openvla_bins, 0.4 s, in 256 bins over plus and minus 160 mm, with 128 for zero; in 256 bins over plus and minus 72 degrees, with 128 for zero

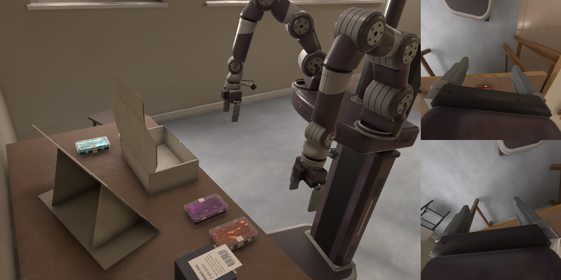R 89 -116 1361, -6 86 50, 31 50 -81, 94. L 287 175 945, -6 86 50, 31 49 -81, 94. Base. Camera 725, 5 -86 -50

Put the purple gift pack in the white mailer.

128 128 128 128 128 128 255 127 128 128 128 128 128 255 198 82 135
